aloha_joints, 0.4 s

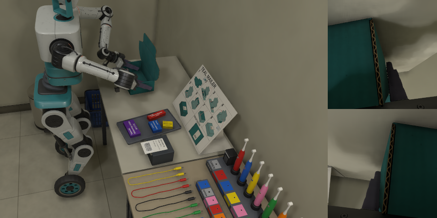R joints 79 27 -122 115 1 -75 114, 524 -72 834, 84 13 -53, -16 99 0, 9. L joints 76 32 -123 123 3 -93 121, 483 157 832, 84 12 -53, -13 99 2, 18. Torso joints 358. Base. Camera 138 -1569 1997, 24 72 -65, 97 -24 9
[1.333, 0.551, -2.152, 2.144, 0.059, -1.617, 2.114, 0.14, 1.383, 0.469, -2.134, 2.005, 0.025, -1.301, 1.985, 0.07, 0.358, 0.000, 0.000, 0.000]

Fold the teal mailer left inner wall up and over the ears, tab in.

[1.367, 0.578, -2.120, 2.161, 0.127, -1.587, 2.102, 0.21, 1.425, 0.464, -2.125, 2.025, 0.111, -1.301, 1.972, 0.20, 0.357, 0.000, 0.000, 0.000]
